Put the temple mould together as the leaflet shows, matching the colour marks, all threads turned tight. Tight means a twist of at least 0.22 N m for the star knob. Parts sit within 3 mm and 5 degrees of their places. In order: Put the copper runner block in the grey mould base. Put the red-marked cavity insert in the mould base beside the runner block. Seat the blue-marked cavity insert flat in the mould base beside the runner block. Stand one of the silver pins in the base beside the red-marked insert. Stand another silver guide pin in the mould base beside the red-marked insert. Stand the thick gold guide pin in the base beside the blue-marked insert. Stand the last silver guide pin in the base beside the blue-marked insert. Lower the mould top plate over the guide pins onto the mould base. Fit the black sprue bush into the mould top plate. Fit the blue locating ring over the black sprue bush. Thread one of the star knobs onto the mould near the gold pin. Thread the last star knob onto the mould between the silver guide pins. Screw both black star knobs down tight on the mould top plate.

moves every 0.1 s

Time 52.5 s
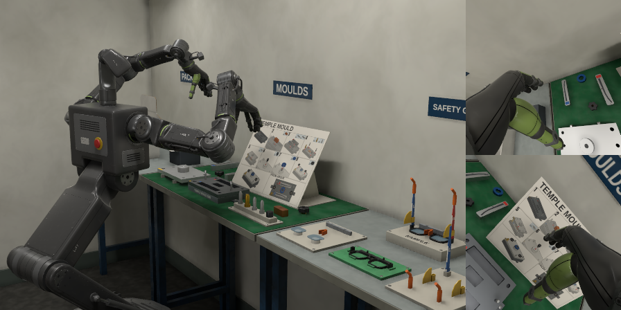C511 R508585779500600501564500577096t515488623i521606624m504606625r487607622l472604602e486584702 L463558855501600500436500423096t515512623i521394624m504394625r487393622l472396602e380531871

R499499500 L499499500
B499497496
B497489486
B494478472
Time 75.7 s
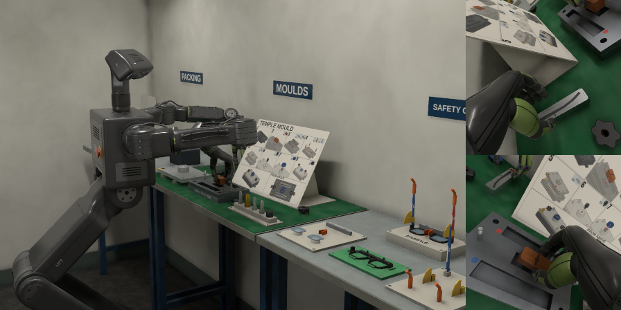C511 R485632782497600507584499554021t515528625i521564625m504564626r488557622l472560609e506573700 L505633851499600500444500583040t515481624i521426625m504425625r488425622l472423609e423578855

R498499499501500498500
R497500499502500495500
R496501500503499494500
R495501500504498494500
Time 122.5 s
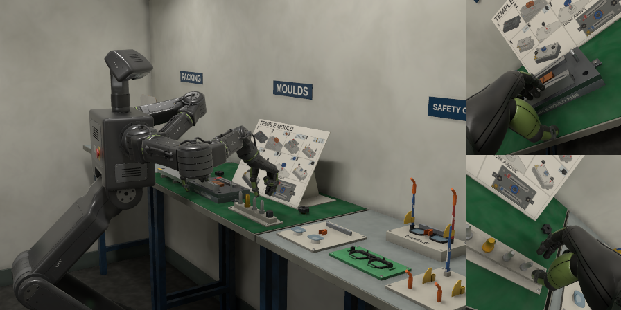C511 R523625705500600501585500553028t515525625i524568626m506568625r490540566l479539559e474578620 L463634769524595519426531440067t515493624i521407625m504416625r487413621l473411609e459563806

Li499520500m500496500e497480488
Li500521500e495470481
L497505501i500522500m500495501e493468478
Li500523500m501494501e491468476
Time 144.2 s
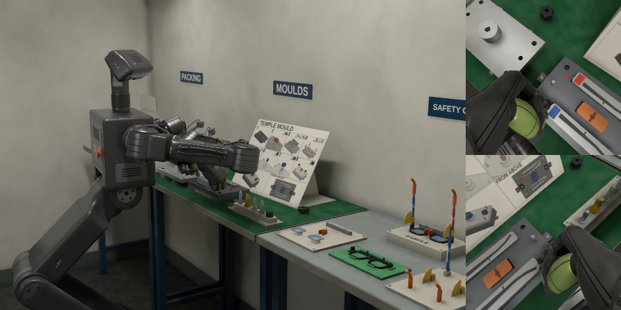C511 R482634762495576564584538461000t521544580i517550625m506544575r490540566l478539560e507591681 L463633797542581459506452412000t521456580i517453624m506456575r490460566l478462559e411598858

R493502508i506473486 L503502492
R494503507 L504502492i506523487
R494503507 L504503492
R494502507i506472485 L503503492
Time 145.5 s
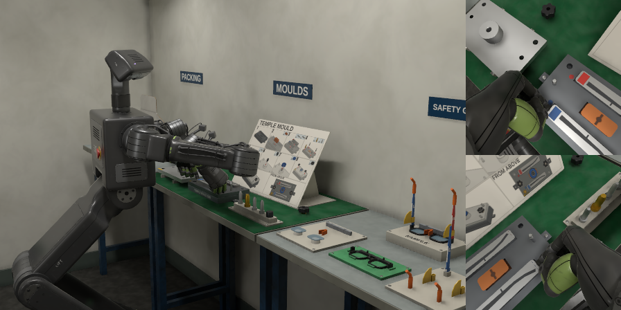C511 R483637762495576565584539461000t521544580i518544623m506544575r490540566l478539560e507593680 L462636797536586463509457410000t521456580i518456623m506456575r490460566l478462559e414600856

R497498501 L500497498505502508500i506522488e519482495
R497498499 L499497499506501508500e519480495
R498498498i505480487 L499496500506501509500i504517490e518479495
R499497497i504483489 L499495502506502509500t500499500i504515492e516478494
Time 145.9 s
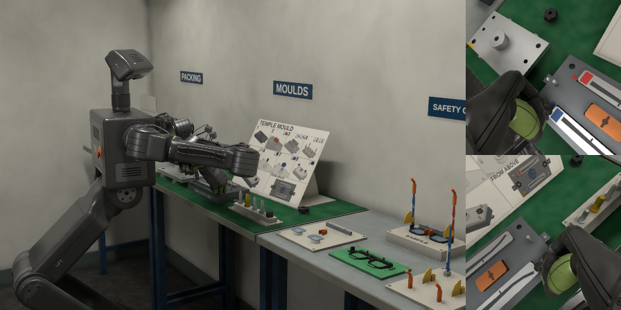C511 R483636761494575566584540463000t521543581i520532617m506544575r490540566l478539560e506592677 L462635798523592470513466407000t521458581i520465619m506456575r490460566l478462559e421591855

R500494497500498499500i503489493 L499493504507502509500i502509495e514476496
R502486496497497497500i499504503 L501484506508503507500i499493503e513471495
R502478496494495495500i498509505 L503475508508506504500i498491504
R502476496491492494500 L502471513509510503500i498490504e499461499
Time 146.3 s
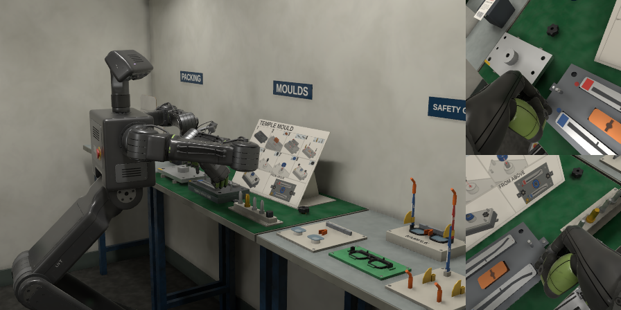C511 R484630759494580560588532466000t521543581i518541622m506544575r490540566l478539560e507588677 L462628801513597480508479403000t521456581i518457623m506456575r490460566l478462559e426580853

R503478495489490492500i499504502 L500472517510513503500i499493503e491456503
R503482494489488491500 L496479519508515501500e480464507
R503486494489488492500i500502501 L492488520505517500500e470479512
R503488495489488493500i499504501 L491491522503518499500e462492516
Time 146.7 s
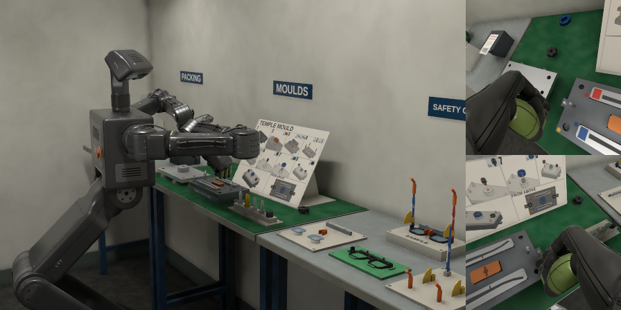C511 R486624756495588547595518476000t521544580i518544623m506544575r490540566l478539560e508578678 L460620809508599488488489401000t521456580i518453624m506456575r490460566l478462559e418565856

R503490495489487493500 L491493522503518499500
R503491494489487493500 L491493522503518499500
R504492494490487494500 L491493521503518499500
R504491494490486495500i500502501 L491493521503518499500
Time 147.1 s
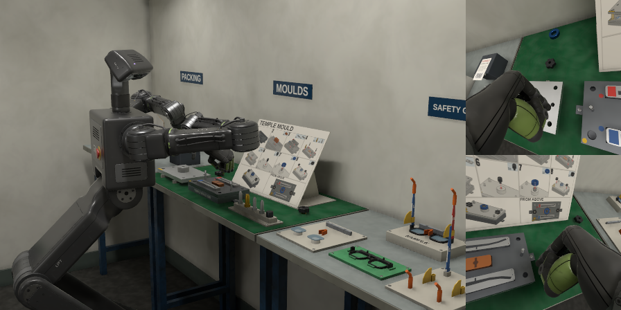C511 R488620753497595530600504497000t521544580i518545624m506544575r490540566l478539560e507572677 L456617821506599490458494409000t521456580i518453624m506456575r490460566l478462559e399566862

R504491494489486496500 L492493521503518500500
R503492494489486496500 L493493521503518500500
R503492494490486496500 L492493521502518500500
R503492493490486497500 L490493521502518499500
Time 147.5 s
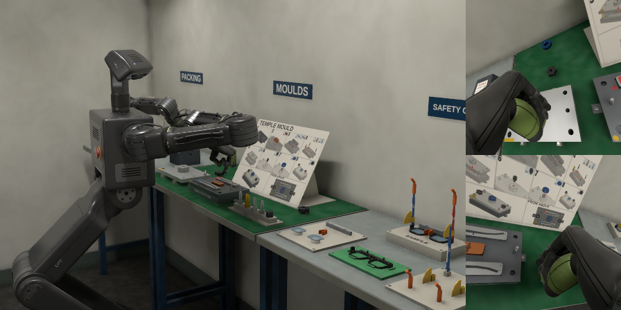C511 R490617750498599513598499518000t521544580i518547624m506544575r490540566l478539560e506567673 L452615831504600493435497424000t521456580i518453624m506456575r490460566l478462559e378572864

R504492494490486498500 L490493520503518499500
R503493495490487498500e497489495 L491493520503518500500
R503494495492490499500 L492493521503519500500
R501497497496495500500 L492493521503519500500
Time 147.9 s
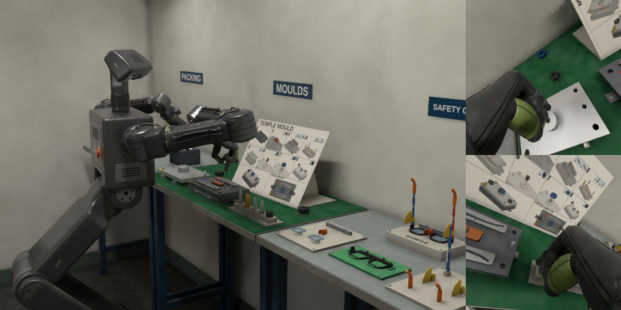C511 R491614748500600500594500535000t521544580i518547624m506544575r490540566l478539560e505563671 L448612841503600496417500445000t521456580i518453624m506456575r490460566l478462559e359577861

R500498498 L491493521502518501500
L492492521502518501500
L492493521502518500500
R500500499 L492494519502517500500
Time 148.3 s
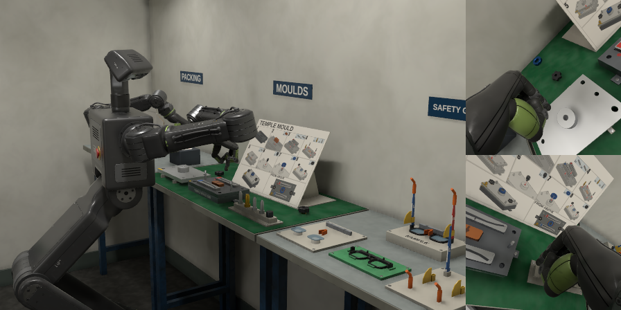C511 R491614748500600500594500535000t521544580i518547624m506544575r490540566l478539560e505563670 L444609850501600499405501469000t521456580i518453624m506456575r490460566l478462559e349581856

L494494516502514501500
L497496508502508501500
hold
L500499499
hold
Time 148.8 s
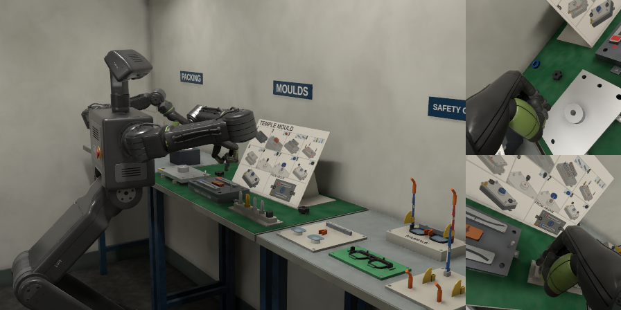C511 R491614748500600500594500535000t521544580i518547624m506544575r490540566l478539560e505563670 L443608854500600501402500479000t521456580i518453624m506456575r490460566l478462559e347582855

Ri499501500
Rt500501509i499511503m500500505
Rt498490531i498529505m499503522
Rt495465543i502545503m499526543l501500500
Rt494446532i504547497m500549543
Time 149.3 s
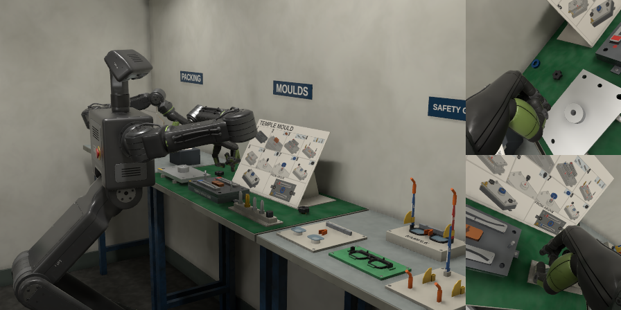C511 R491614748500600500594500535026t518526618i517581629m505555608r490540566l478539560e505563670 L443608854500600501402500479000t521456580i518453624m506456575r490460566l478462559e347582855

Rt496453514i505531496m501558528
Rt499476501i503516496m501533509
Rt500491499i504508498m501519500
Rt500496499m500507499
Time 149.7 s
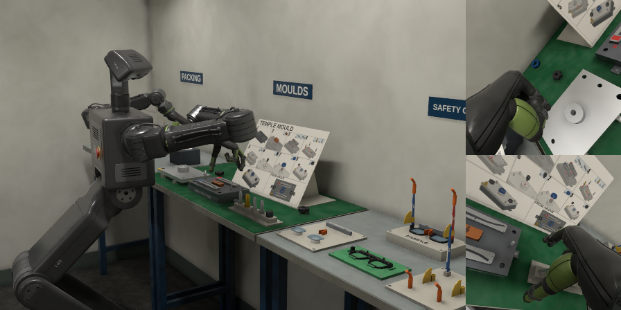C511 R491614748500600500594500535096t515490624i522602625m506602626r490540566l478538560e505563670 L443608854500600501402500479000t521456580i518453624m506456575r490460566l478462559e347582855

Li499499500
Lt499500508i499491503m500500504r500500501
Rm500501500 Lt498508529i499477505m499495522r500502513l501501506
Lt495532543i501454503m498472544r499489539l500499527
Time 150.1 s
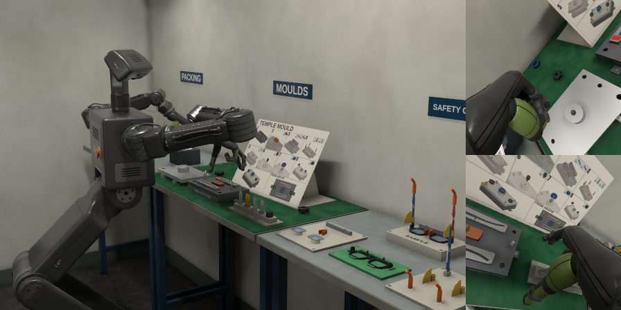C511 R491614748500600500594500535096t515488623i524604625m506606625r490540566l478538560e505563670 L443608854500600501402500479000t520456590i517446626m506457581r490461569l478462560e347582855

Lt495551534i503455500m497449544r497453554l497475546
Lt496546516i504463496m498448528r498435541l493440538
Lt499529501i503481496m500462508r499451517l494437517
Lt500512497m501481500r500472500l498461499
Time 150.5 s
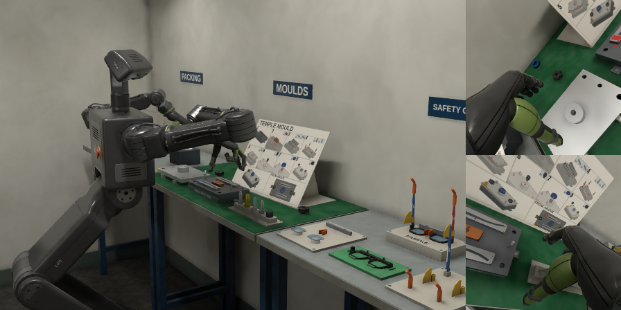C511 R491614748500600500594500535096t515487623i524604625m506606625r490540566l478538560e505563670 L443608854500600501402500479096t515509624i520396625m503399626r488402623l472405607e347582855

Lt500505499i501497499r500489498l500486495
R501499498t500505502i500495501m500495500 Ll501495497
R506500490500499500500t500512502i500488501m500488500 Ll500496498
R513500481500498500500t500511501i500489500m500488500
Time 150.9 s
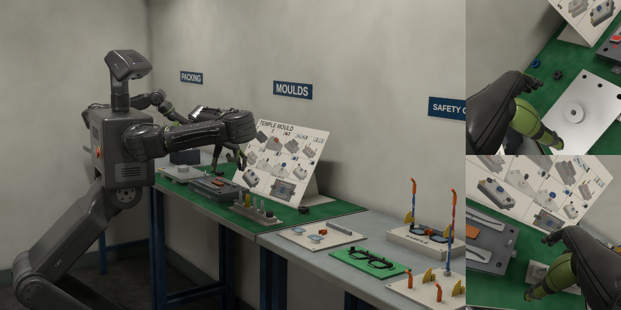C511 R492614746500600500593500536092t515492624i524598627m506601625r490540566l478538560e504564668 L443608854500600501402500479096t515512623i521396625m504394625r488394622l472397603e347582855

R520500470500496500500t500512500m500488500
R526499462500495500500t500510500i500493499m500488500
R529499457500495500500t500512500i500489500m500488500
R530500455500495500500t500513500i500488500m500488500e465512440
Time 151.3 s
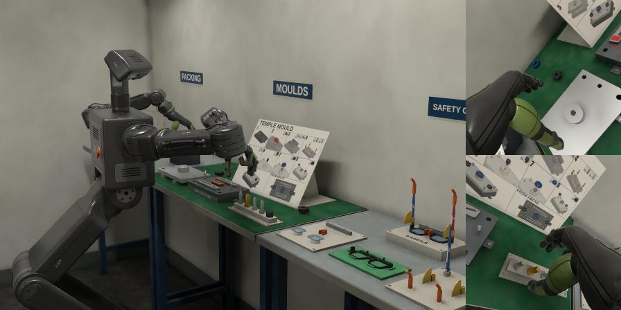C511 R505614729500600500590500543060t515509625i523584626m506584625r490540566l478538560e496569644 L443608854500600501402500479096t515512623i521396625m504394625r488393622l472396602e347582855

R531503455500494500500t500511500i500489500m500488500
R531506456500494500500t500510500i500488500m500488500
R529513459500494500500t500509500i500489500m500493500
R525518464500495500500t500508500i500494500m500495500
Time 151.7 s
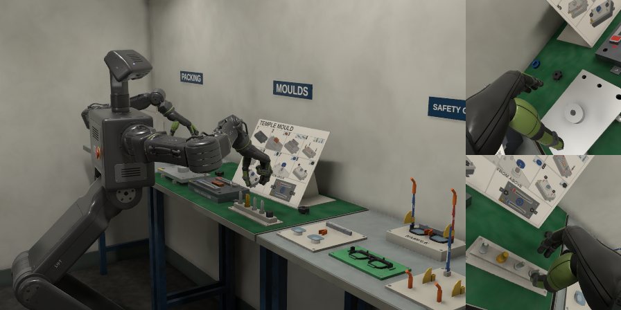C511 R519619710499600500586500551035t515521625i524570626m506571625r490540566l478538560e480576624 L443608854500600501402500479096t515512623i521396625m504394625r488393622l472396602e347582855

R518519474500496499500t500503500i500497500m500497500
R512517484t500499500m500499500
R506510493499499500500t500507498i500495499m500496499r500500499l501501499
R502503498t500502500i500499500m500499500r500500501l501501500
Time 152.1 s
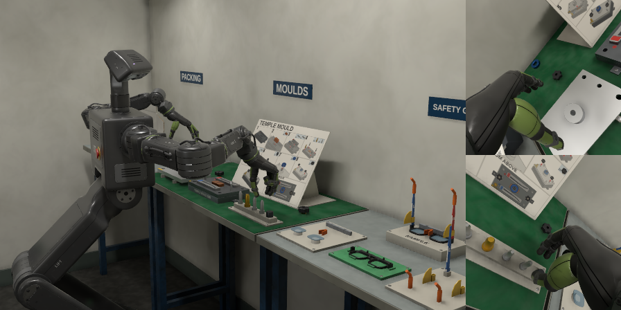C511 R523625704500600500585500553027t515525624i524567625m506568625r490540565l479539559e473578620 L443608854500600501402500479096t515512623i521396625m504394625r488393622l472396602e347582855

R500500500500500500500t500508498i500496499m500496499r500500499l500501499
Rt500499500i500502500m500501500r500500501l500500501
hold
R499504502t500497501
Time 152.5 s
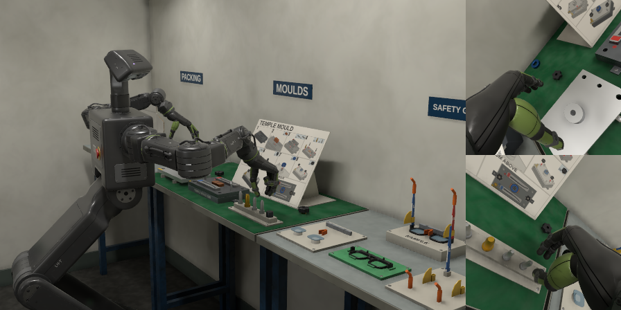C511 R523625704500600500585500553026t515527624i524568625m506568625r490540566l479539560e473579619 L443608854500600501402500479096t515512623i521396625m504394625r488393622l472396602e347582855

R498510504501500500500
R498514504
R499515503t500502500i500499500m500499500
R499515501t500505500i500496500m500496500
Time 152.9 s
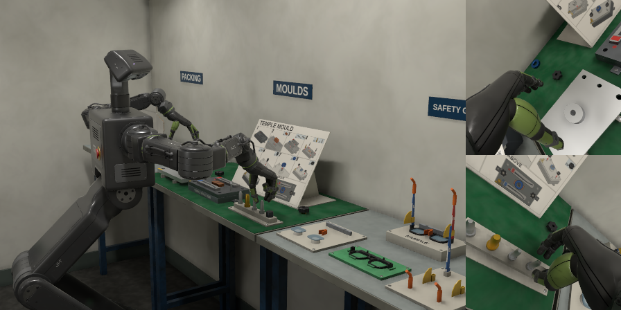C511 R522631706500600501585500553026t515526624i524568625m506568625r490540566l479539560e474579620 L443608854500600501402500479096t515512623i521396625m504394625r488393622l472396602e347582855

R500514500500500499500
R500509500t500504500i500496500m500496500
Rt500504500i500496500m500496500
Ri500496500m500496500
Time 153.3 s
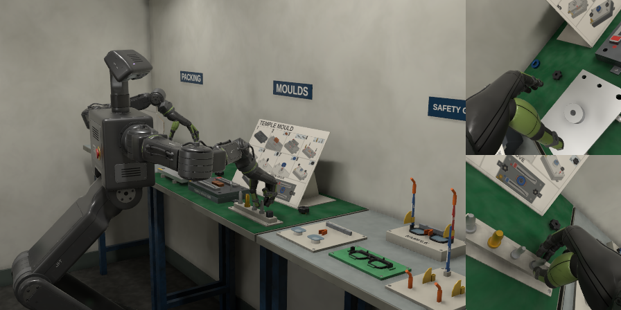C511 R522635706501600501585499553015t515532624i524562625m506562625r490540566l479539560e474580620 L443608854500600501402500479096t515512623i521396625m504394625r488393622l472396602e347582855

Rt500503500i500496500m500496500
Rt500504500i500496500m500496500
Ri500496500m500496500
Rt499504500i500496500m500496500
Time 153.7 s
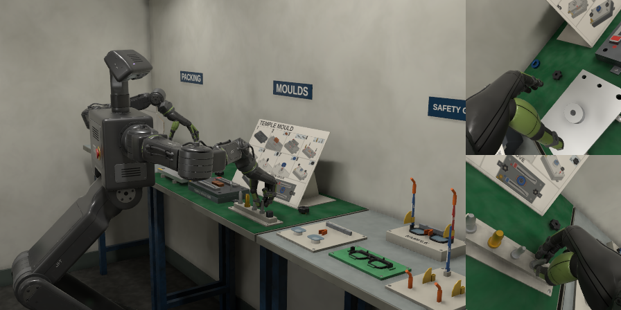C511 R522635706501600501585499553007t515535624i524558625m506558625r490540566l479539560e474580620 L443608854500600501402500479096t515512623i521396625m504394625r488393622l472396602e347582855

Rt499504500i500495500m500496500
Rt500499500i500495500m500496500
Rt500503499i500499499m500500499
Rt501507498i499498499m500498499r500500498l500500498
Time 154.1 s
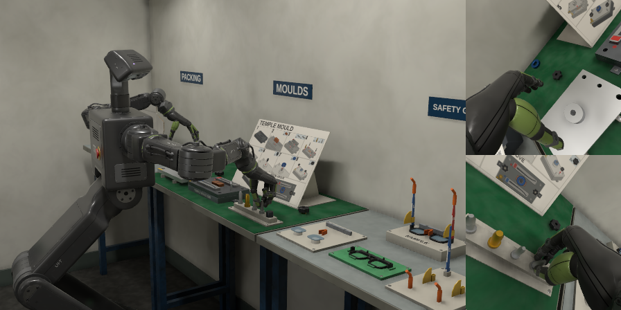C511 R522634706501600501585499553005t515535625i524555625m506556625r490540566l479539560e474580620 L443608854500600501402500479096t515512623i521396625m504394625r488393622l472396602e347582855

Rt501513496i499498498m500497498r500500497l501500497
Rt501512496i499495498m500495498
Rt501511496i499494498r500500497l501501497
R501500500m500494497r500500497
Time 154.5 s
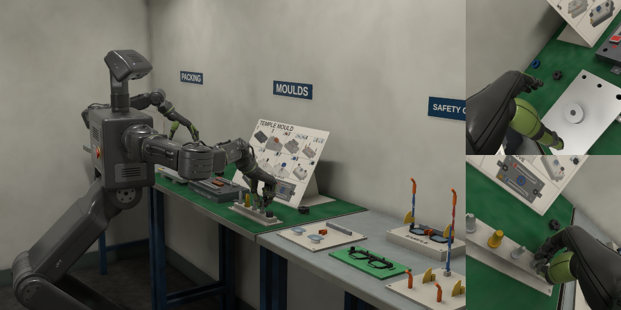C511 R522635706501600501585499553003t515538624i524556625m506556625r490540563l479540556e474580620 L443608854500600501402500479096t515512623i521396625m504394625r488393622l472396602e347582855

R501500501t501510497l500500498
Rr500500497l500500498
hold
Rr500501497l500501498
hold
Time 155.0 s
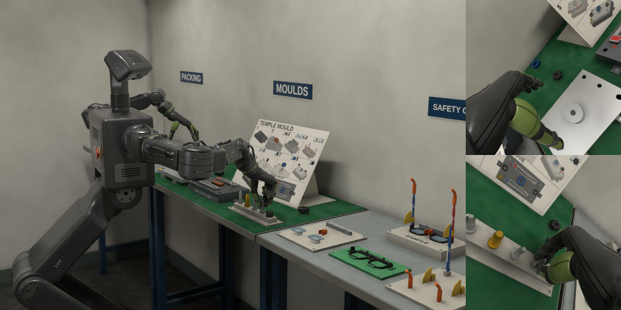C511 R522635706501600501585499553003t515538624i524555625m506556625r490540560l479540554e474580620 L443608854500600501402500479096t515512623i521396625m504394625r488393622l472396602e347582855

Rr500501498l500501498
R501499500
R500492500r500501498l500501498
R500483500
R500471500
